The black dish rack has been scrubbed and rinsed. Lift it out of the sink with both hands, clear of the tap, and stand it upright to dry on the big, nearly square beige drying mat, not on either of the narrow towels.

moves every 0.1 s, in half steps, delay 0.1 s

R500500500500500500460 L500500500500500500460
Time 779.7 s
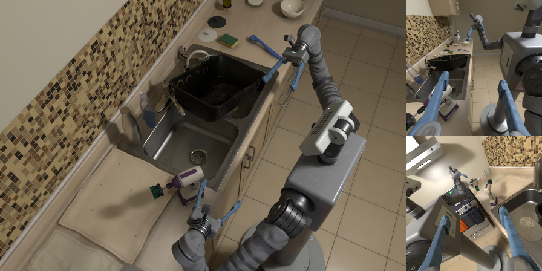C556 R562779503446530422429533562124e630836554 L503785389540533586585522452124e495845322

R500506513499504498460 L498498517500498500460
R500518530499510496460 L493496540499496498460
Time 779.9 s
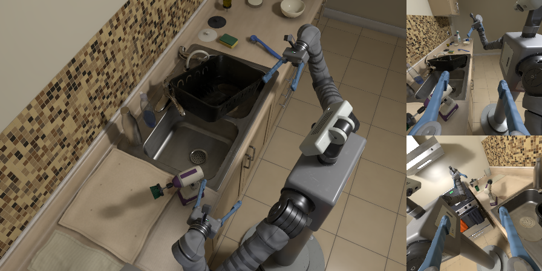C556 R562779503446530422429533562124e630836554 L503785389540533586585522452124e495845322

R499534558498520491500 L488492577496492498460
R497548582499528488460 L483492611494486499460
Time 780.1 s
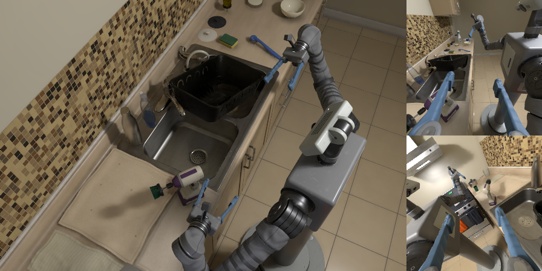C556 R562780506444531423431534564092e632836554 L502785392539533586585521453088e494845322

R498558600498534484460 L480494636492480499460e455466537
R499564611498536484462 L477496648490474497469e450460543
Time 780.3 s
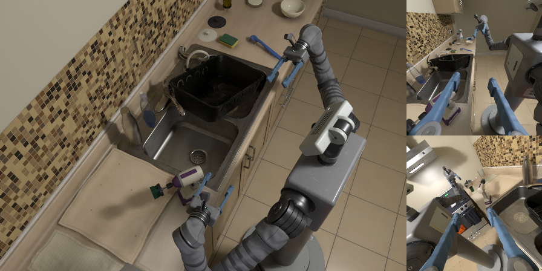C556 R562784512439532427437537569055e637837553 L501784401536535586587520455061e492843324

R499568614499536483500 L476500654489470496500e448456550
R500568616499536483500 L475504655489468496500e447452556
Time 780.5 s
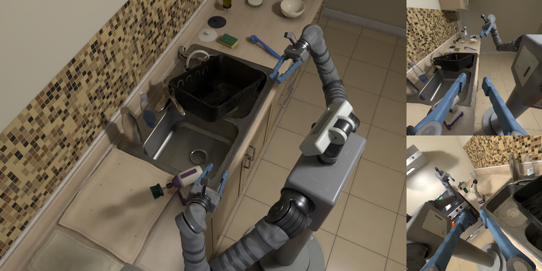C556 R562788519435533431444540572030e643839551 L500784410533537587589519459042e488839327

R500570616499536483500 L475508655488464497500e446448564
R500570616498536484500 L475512655488462497500e444444575
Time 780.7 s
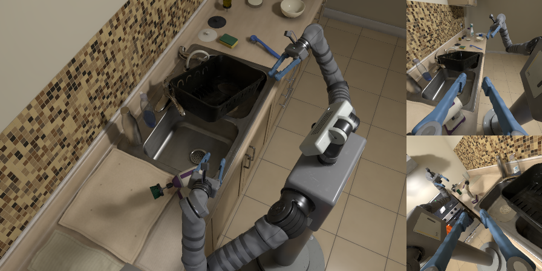C556 R562794530430537439455543578029e648840549 L497785425524541588593515467042e483835331

R500570616499534486500 L475516655488460497500e445442587
R499570614499534486500 L473520653486458495500e448440600
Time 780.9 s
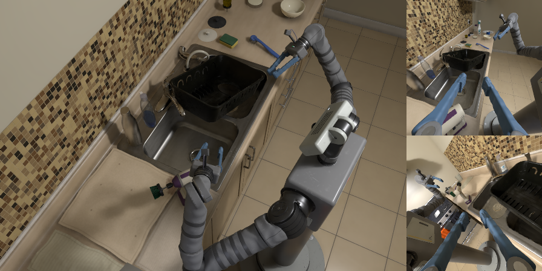C556 R562800539426539446464545582029e652840548 L495786437516544588596513476042e479831337

R499570614499534486500 L473522653485456496500e450438613
R499570614499534486500 L472524652485456496500
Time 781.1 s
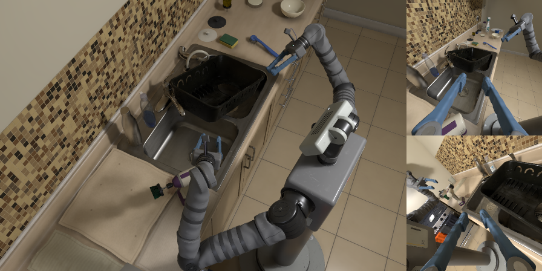C556 R562804546424541450471546583029e655841546 L493787446509547588598512483042e475826344

R500570613498534484500 L474528651485454496500
R500572613498534484500 L474532651484454495500
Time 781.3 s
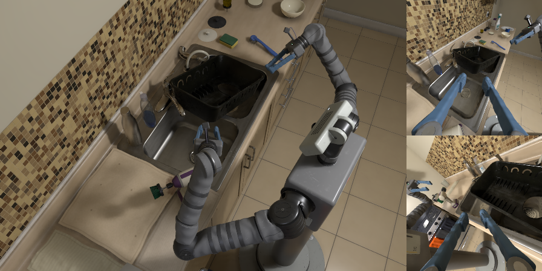C556 R561811557421544458482548586029e658841545 L491790460498552585600509497042e471821353

R500572613499534486500e512500496 L474536651482454496500
R500574613499534486500e505500496 L474538651482452496500e494418640
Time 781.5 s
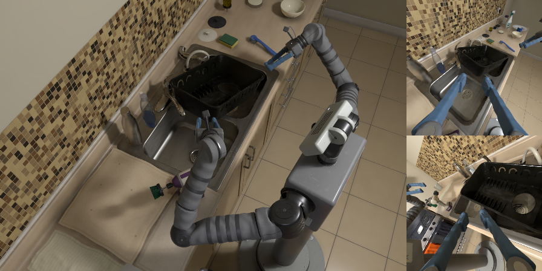C556 R561816565419547465492550586029e660840545 L489792472489556582599508508042e468816363

R499574611499534486500e502502499 L474540648482452496500e502400632
R498574610499534486500e498500501 L475544645482452496500e512382624
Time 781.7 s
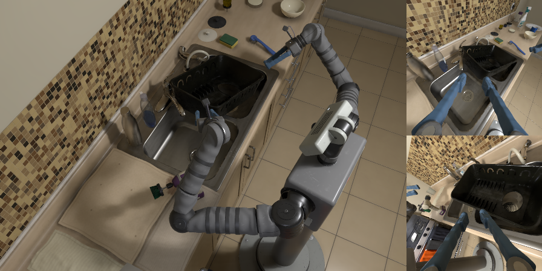C556 R561820572418550470499550587029e660840545 L487794481482559578598507517042e468810374

R498574610499534486500e495498504 L473546643480452497500e525374622
R497576608499534486500e491500504 L474550641480452497500e540374628
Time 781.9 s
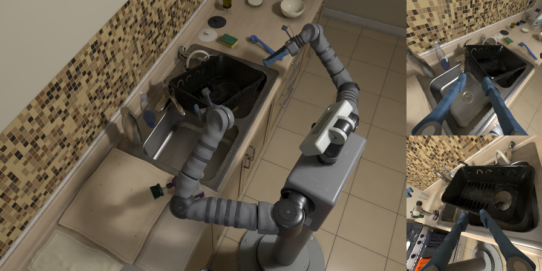C556 R561826580418553477508550586029e660840545 L485798492474564572596507529042e468802384

R498576607499534486500e488500504 L471554637480450497500e556380633
R497578602498536484500e484502505 L472556635482450496500e574390640
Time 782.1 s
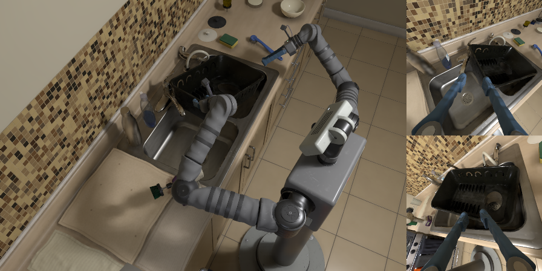C556 R561834591419557485520550584029e660840545 L483803506464569563590508543042e470792394

R496580601498538484500 L471560630482450496500e590402645
R494584598498538484500 L471564627482452496500e606432653
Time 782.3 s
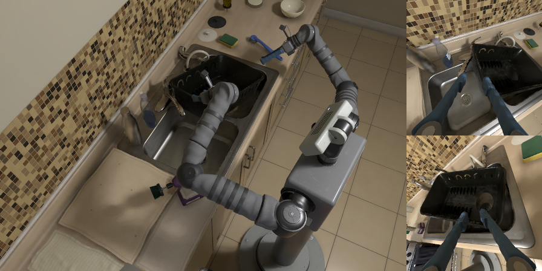C556 R561838597420559491527550582029e659840546 L481806514459572556586509551042e475783405

R492584589498538484500 L472566615483454498500
R490580576499536486500 L475566599485460496500
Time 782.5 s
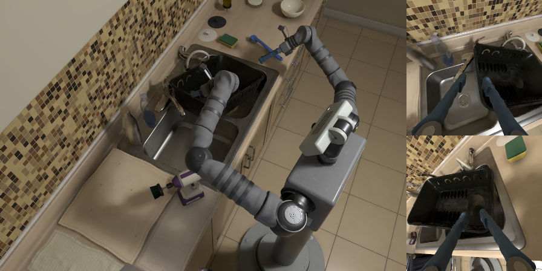C556 R560846607423563500540549577029e657840546 L478813526452577543576512563042e483776416

R490572556500532487500 L481560575489468498500
R488560537500526490500 L488554550492476499500
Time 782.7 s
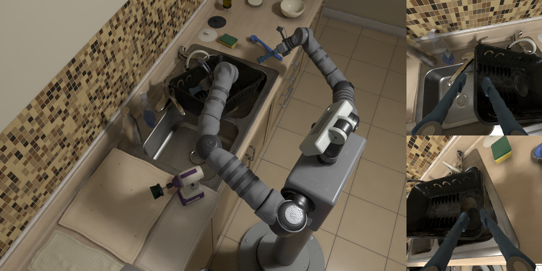C556 R560851611425566505547548574029e655841546 L476816532450578536571514569042e492775428

R491544522501518492500 L492542529494484499500
hold
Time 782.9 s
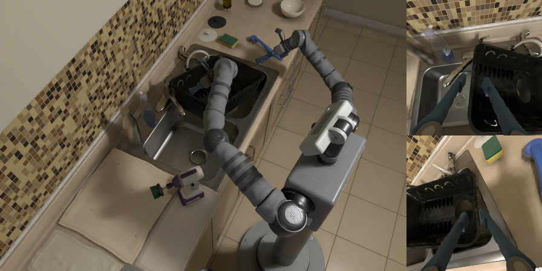C556 R559857615428569511555546569029e653842546 L475822538447580529565516575042e498777435

L498512507500496500500
hold
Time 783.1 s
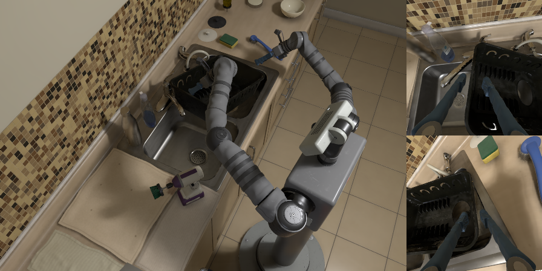C556 R559859616429570513558545568029e653843546 L475824539447580527563516576042e501778438

R500500500500502500500
hold
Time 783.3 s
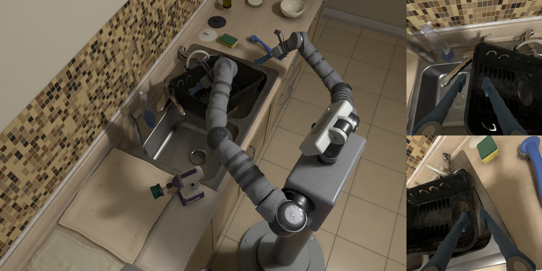C556 R559860616430570514558545568029e653843546 L474824539447580527563516576042e502779439

hold
R497502500500500500505 L499504498
R486512498 L495518496
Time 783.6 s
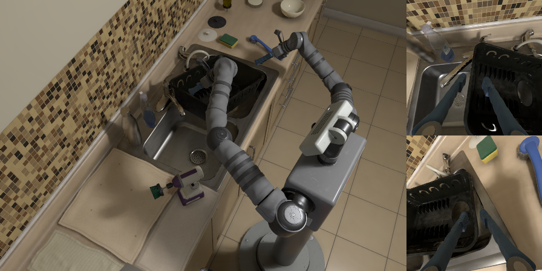C556 R559860616430570514558545567029e653843546 L474824539447580527563516576042e501779439

R472526496502500499500 L488538494502500499500
R461542495 L480556497
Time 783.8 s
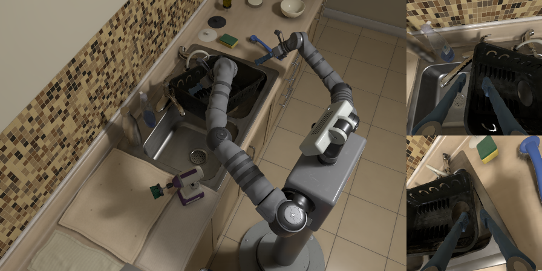C556 R558860616430570514558545567029e652844546 L474824539447580527563516576042e501779438

R458554494500500497500e465530494 L477566503
R461556495 L476564505
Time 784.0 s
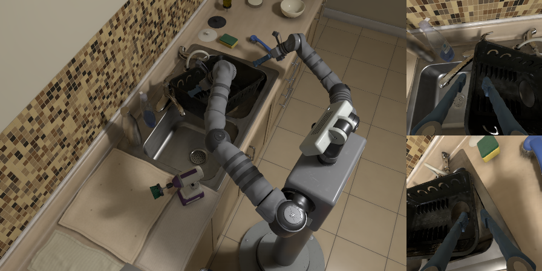C556 R555863616430570514558545568034e651845545 L473828538447580528563515576042e500781438

R465554494 L479560506
R471542495 L482548503
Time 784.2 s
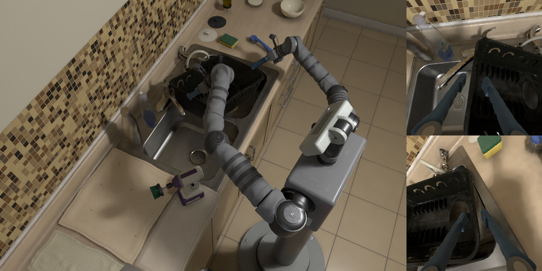C556 R553866615430570514559544568034e648847545 L472832539447580528563515576042e499785438

R479534496 L488536504
R486522498 L491522502
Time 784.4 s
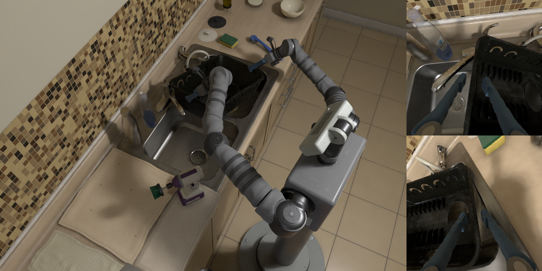C556 R550871615431571514559544568034e646849544 L470838539447580528563515576042e498787438

L496512501
hold
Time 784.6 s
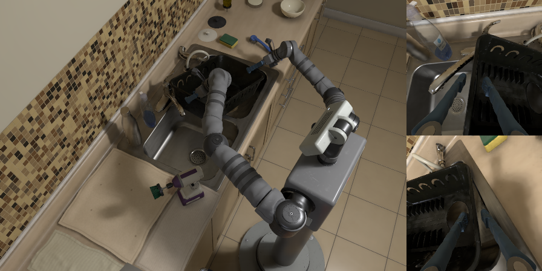C556 R548873615431571514559544568034e645850544 L469840539447580528563515576042e498789438

hold
hold
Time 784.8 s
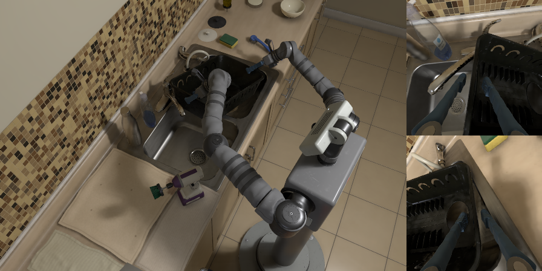C556 R548873615431571514559544568034e645850544 L469841539447580528563515576042e498789438

R500502500500500500466 L500500500499500498460
L500500500499500498460
L500500500500500500460
